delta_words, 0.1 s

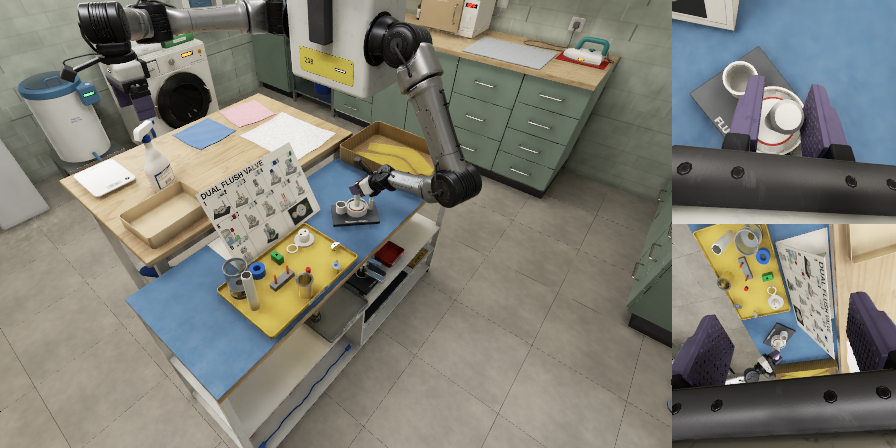R -461 391 800, 0 100 -5, -71 4 70, 94. L 78 873 1112, -60 63 50, 64 0 77, 32. Base. Camera 1012, 0 69 72, 100 0 0

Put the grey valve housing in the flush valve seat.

R right 0 L up 6
